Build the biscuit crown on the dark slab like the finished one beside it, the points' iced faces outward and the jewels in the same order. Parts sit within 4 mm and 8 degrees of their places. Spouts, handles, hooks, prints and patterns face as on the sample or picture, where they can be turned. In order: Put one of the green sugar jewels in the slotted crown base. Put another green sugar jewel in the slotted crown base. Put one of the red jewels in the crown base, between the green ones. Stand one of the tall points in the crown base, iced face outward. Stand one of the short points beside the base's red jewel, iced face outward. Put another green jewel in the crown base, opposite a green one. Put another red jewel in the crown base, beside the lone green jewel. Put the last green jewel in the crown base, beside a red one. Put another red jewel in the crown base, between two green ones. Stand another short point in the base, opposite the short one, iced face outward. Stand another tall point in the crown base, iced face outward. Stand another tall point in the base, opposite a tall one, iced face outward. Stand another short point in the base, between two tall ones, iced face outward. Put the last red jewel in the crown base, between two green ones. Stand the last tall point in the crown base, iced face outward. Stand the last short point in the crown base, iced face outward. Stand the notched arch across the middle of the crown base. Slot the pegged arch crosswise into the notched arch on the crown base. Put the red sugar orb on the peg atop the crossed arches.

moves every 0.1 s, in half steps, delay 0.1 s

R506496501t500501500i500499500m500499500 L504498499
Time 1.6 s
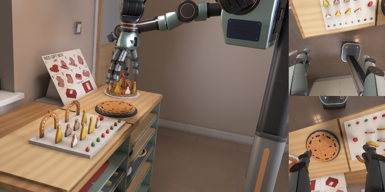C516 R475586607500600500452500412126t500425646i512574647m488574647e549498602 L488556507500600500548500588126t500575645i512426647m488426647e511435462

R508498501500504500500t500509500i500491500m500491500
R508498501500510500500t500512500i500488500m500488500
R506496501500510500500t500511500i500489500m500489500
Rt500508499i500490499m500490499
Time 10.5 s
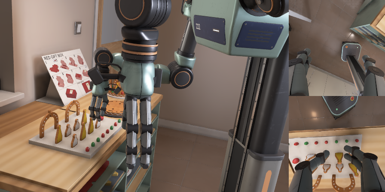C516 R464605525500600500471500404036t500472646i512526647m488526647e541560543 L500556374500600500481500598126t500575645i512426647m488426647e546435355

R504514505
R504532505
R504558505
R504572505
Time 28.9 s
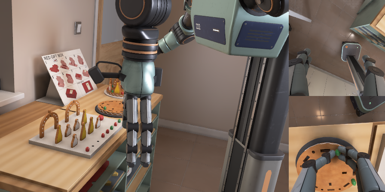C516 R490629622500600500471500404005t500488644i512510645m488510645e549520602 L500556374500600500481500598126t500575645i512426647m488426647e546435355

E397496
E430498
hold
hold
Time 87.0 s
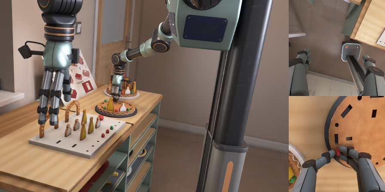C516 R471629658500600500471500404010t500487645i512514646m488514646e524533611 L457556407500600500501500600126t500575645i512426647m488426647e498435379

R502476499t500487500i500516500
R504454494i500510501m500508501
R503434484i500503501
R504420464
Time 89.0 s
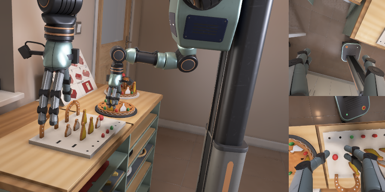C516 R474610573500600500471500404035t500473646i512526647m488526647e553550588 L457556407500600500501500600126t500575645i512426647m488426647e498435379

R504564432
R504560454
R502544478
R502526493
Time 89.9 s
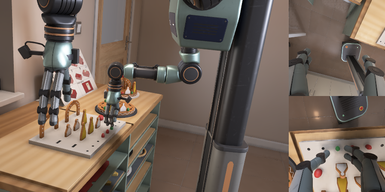C516 R475625560500600500471500404035t500473646i512526647m488526647e554559562 L457556407500600500501500600126t500575645i512426647m488426647e498435379

hold
R501500504
hold
hold
hold
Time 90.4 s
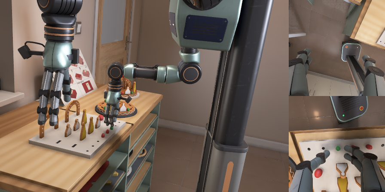C516 R475625560500600500471500404035t500473646i512526647m488526647e554558562 L457556407500600500501500600126t500575645i512426647m488426647e498435379

R503508501t500509500i500491500m500491500
R503518501t500513500i500487500m500488500
R503526501t500513500i500487500m500487500
R503526501t500503499i500497499m500497499
R503518501t500506497i500495498m500495498
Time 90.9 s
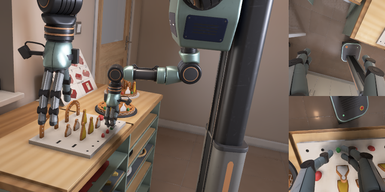C516 R475628561500600500471500404015t500484646i512516647m488516647e554559562 L457556407500600500501500600126t500575645i512426647m488426647e498435379

R503510501t500502499i500498499m500499499
Rt500505499i500495499m500496499
Rt500506499i500494499m500495499
Rt500508497i500493498m500494498
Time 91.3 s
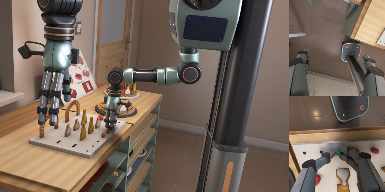C516 R475631560500600500471500404008t500488644i512513646m488513646e554559561 L457556407500600500501500600126t500575645i512426647m488426647e498435379

Ri500495498
Ri500495498m500496499
hold
R501490502t500506498
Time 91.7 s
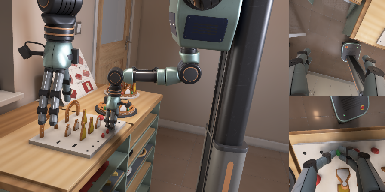C516 R475631561500600500471500404005t500489644i512511646m488511645e554559561 L457556407500600500501500600126t500575645i512426647m488426647e498435379

R501478502
R502456506
R503438514
R506424534
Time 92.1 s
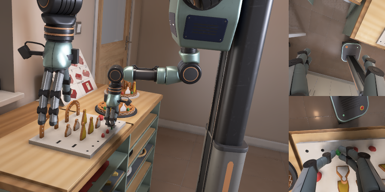C516 R475626561500600500471500404005t500490644i512511646m488511646e554558562 L457556407500600500501500600126t500575645i512426647m488426647e498435379

R510420554
R512434577
R514450593
R517472607
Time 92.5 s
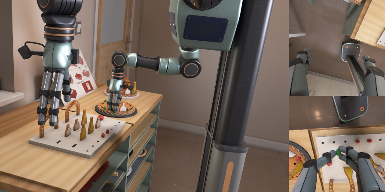C516 R476611571500600500471500404005t500490644i512511646m488511646e556553581 L457556407500600500501500600126t500575645i512426647m488426647e498435379

R517488613
R516498618
R516500616
R517500615
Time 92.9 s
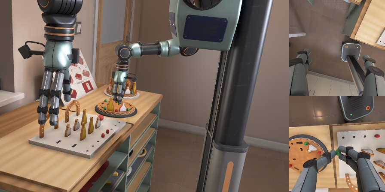C516 R479608593500600500471500404005t500490644i512511646m488511646e555531612 L457556407500600500501500600126t500575645i512426647m488426647e498435379

R518500617
R518500617
R516500616
R515504614
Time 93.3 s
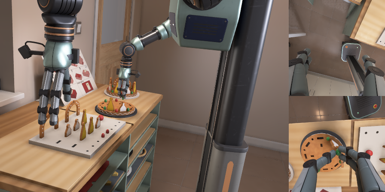C516 R483609617500600500471500404005t500490644i512511646m488511646e547505628 L457556407500600500501500600126t500575645i512426647m488426647e498435379

R514512612
R516528605
R515544592
R514556572
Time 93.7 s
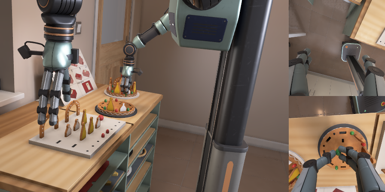C516 R485612641500600500471500404005t500490644i512511646m488511646e545502629 L457556407500600500501500600126t500575645i512426647m488426647e498435379

R510556550
R505542526
R502524510
hold
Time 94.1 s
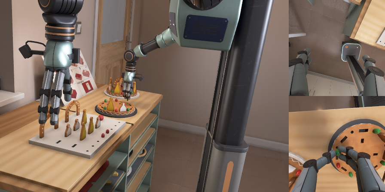C516 R487623653500600499471499404005t500490644i512511646m488511646e546521621 L457556407500600500501500600126t500575645i512426647m488426647e498435379

R504502499
hold
hold
hold
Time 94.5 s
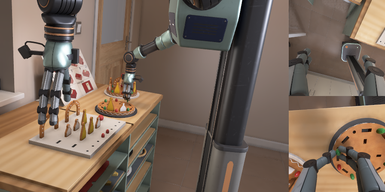C516 R487624653500600500471500404005t500490644i512511646m488511646e546522620 L457556407500600500501500600126t500575645i512426647m488426647e498435379

hold
hold
hold
R501498497
R500496496
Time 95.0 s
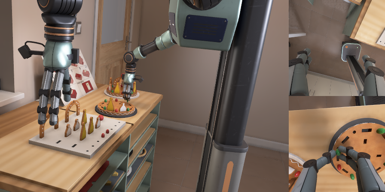C516 R487624653500600500471500404005t500490644i512511646m488511646e545522620 L457556407500600500501500600126t500575645i512426647m488426647e498435379

hold
hold
hold
R502500499
R502504499
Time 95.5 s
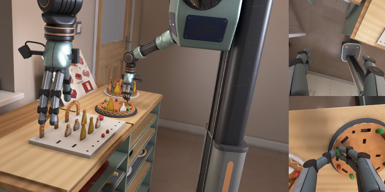C516 R487624653500600500471500404005t500490644i512511646m488511646e546522620 L457556407500600500501500600126t500575645i512426647m488426647e498435379

R500506500
R500504500
R502504499
R502506499
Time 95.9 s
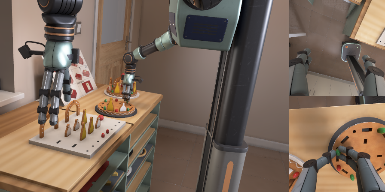C516 R487625653500600500471500404005t500490644i512511646m488511646e545524619 L457556407500600500501500600126t500575645i512426647m488426647e498435379

R502508499
R502508499
R502510499t500505498i500496499
R501510497t500504498i500497499m500497499
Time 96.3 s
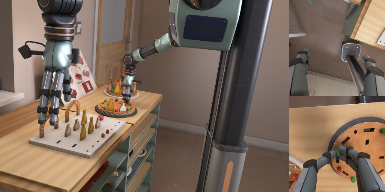C516 R487627653500600500471500404005t500490644i512511646m488511646e544526618 L457556407500600500501500600126t500575645i512426647m488426647e498435379

R501508497
hold
Ri500497499
hold
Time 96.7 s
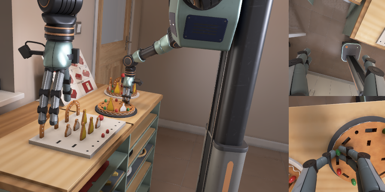C516 R487629653500600500471500404005t500489644i512512646m488511646e543527617 L457556407500600500501500600126t500575645i512426647m488426647e498435379

R502498499498500501500
hold
hold
hold
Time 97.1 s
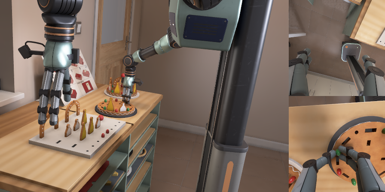C516 R487629653500600499471499404005t500489644i512512646m488511646e543527617 L457556407500600500501500600126t500575645i512426647m488426647e498435379

Rt500502499i500498499m500498499
Rt500500501i500499500m500499500
Rt500498500i500502500m500502500
R502500499t500497500i500503500m500503500
Rt500496500i500505500m500505500
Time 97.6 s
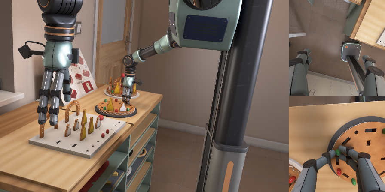C516 R487629653500600499471499404008t500488645i512513646m488512646e543527617 L457556407500600500501500600126t500575645i512426647m488426647e498435379

Rt500491500i500509500m500509500
Rt500488501i500515501m500513501
R501498497i500516501m500513501
Rt500493501i500514501m500512501
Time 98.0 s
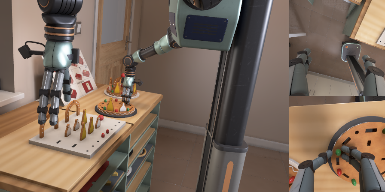C516 R487629653500600499471499404026t500478645i512522646m488521646e543528617 L457556407500600500501500600126t500575645i512426647m488426647e498435379

Ri500510500m500509500
Rt500498500
Rm500504500
Ri500501501
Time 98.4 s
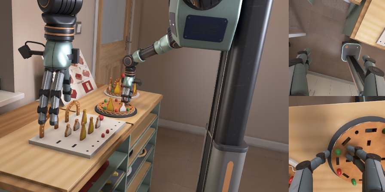C516 R487629653500600499471499404041t500473646i512533646m488531646e543528617 L457556407500600500501500600126t500575645i512426647m488426647e498435379

Ri500499501m500500501
Ri500497501
Ri500496501m500496501
R502494499i500496500m500495500
R501486497i500495500m500495500
R500470487
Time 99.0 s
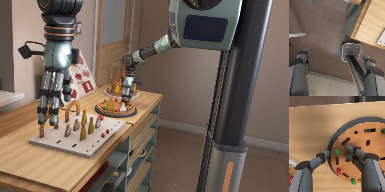C516 R487628653500600499471499404038t500473646i512529647m488528647e543527617 L457556407500600500501500600126t500575645i512426647m488426647e498435379

R498450471
R495438446
R491436424
R490448405500500500500
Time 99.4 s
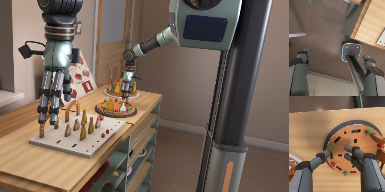C516 R485619645500600500471500404036t500473646i512527647m488526647e548517623 L457556407500600500501500600126t500575645i512426647m488426647e498435379

R488468393
R485484386
R484492382
R486496383
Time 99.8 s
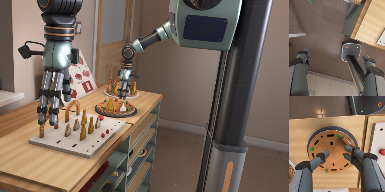C516 R482613624500600500471500404036t500473646i512527647m488526647e549509626 L457556407500600500501500600126t500575645i512426647m488426647e498435379

R486498382
R484498382
R484498384
R483498380
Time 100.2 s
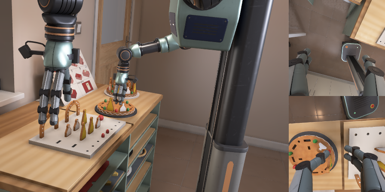C516 R479613600500600500471500404036t500473646i512527647m488526647e554527615 L457556407500600500501500600126t500575645i512426647m488426647e498435379

R483498380
R484500384
R486502383
R484508384
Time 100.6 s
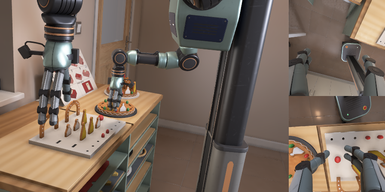C516 R475613576500600500471500404036t500473646i512527647m488526647e555549590 L457556407500600500501500600126t500575645i512426647m488426647e498435379

R486520390
R489536402
R491546424
R494544451
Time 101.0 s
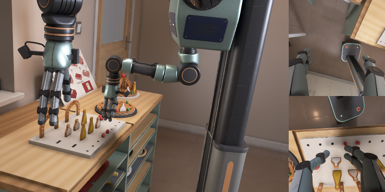C516 R472618554500600500471500404036t500473646i512527647m488526647e552559557 L457556407500600500501500600126t500575645i512426647m488426647e498435379

R500534477500500500500
R502520493
R500510500
R501502502
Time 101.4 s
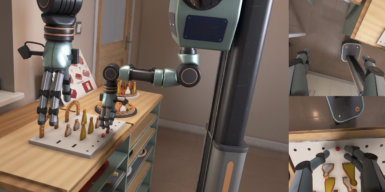C516 R472624549500600500471500404036t500473646i512527647m488526647e551560548 L457556407500600500501500600126t500575645i512426647m488426647e498435379

hold
hold
hold
hold
hold
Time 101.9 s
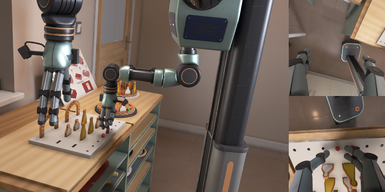C516 R472625549500600500471500404036t500473646i512527647m488526647e551560548 L457556407500600500501500600126t500575645i512426647m488426647e498435379

R502500506
hold
hold
hold
R503508501t500505500i500495500m500495500
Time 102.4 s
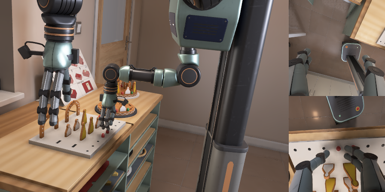C516 R472625550500600500471500404036t500473646i512527647m488526647e551560549 L457556407500600500501500600126t500575645i512426647m488426647e498435379

R503518501t500512500i500487500m500487500
R503526501t500512500i500487500
R503526501t500509500m500492500
R503520501t500505499i500496499m500496499
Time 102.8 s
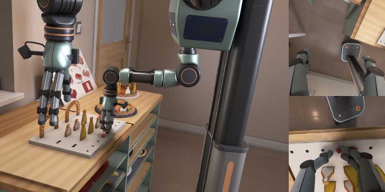C516 R472629550500600500471500404015t500483646i512516647m488515647e551560549 L457556407500600500501500600126t500575645i512426647m488426647e498435379

R501510502t500503500i500496500m500496500
Rt500502499i500497499m500497499
Rt500505498i500495498m500495498
Rt500508496i500493497m500493497
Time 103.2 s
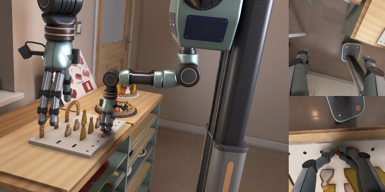C516 R472630549500600500471500404008t500487645i512512647m488512647e550560549 L457556407500600500501500600126t500575645i512426647m488426647e498435379

Rt500507497m500494498
R503500501
R503498501
R503490501
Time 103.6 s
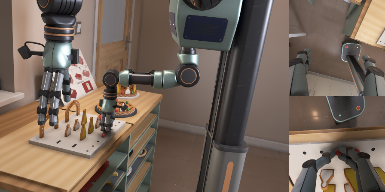C516 R472631549500600500471500404005t500489644i512511646m488510646e550560549 L457556407500600500501500600126t500575645i512426647m488426647e498435379

R503478503
R501456504
R501438508500502500500
R496426525500506500500
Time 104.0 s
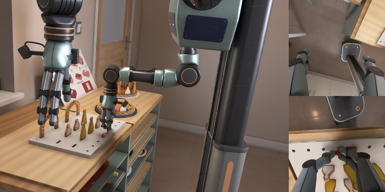C516 R472625550500600500471500404005t500489644i512511646m488510646e551560549 L457556407500600500501500600126t500575645i512426647m488426647e498435379

R492424546500512500500
R483438575500518500500
R477458594500522500500
R476480607500524500500
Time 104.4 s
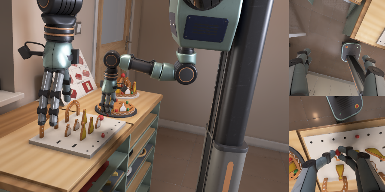C516 R469611561500600500462500408005t500489644i512511646m488510646e549560561 L457556407500600500501500600126t500575645i512426647m488426647e498435379

R476492612500526500500
R474500614500526500500
R473502617500526500500
R475504616500526500500
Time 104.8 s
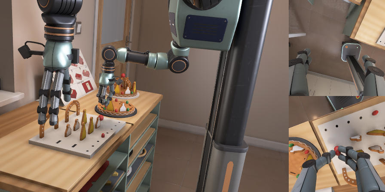C516 R463610583500600500446500416005t500489644i512511646m488510646e544552587 L457556407500600500501500600126t500575645i512426647m488426647e498435379

R475504616500526500500
R474504612500526500500
R474504612501526502500
R475512610501526502500
